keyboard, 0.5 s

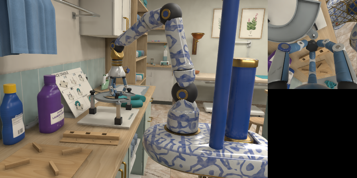R -87 260 1154, 0 100 0, 38 0 -92, 27, tips 0 -22 146, 18 11 146, -18 11 146. Base. Camera 452, 0 20 98, 100 -2 0

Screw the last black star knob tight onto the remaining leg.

> d6 f1 w5 q2 x15
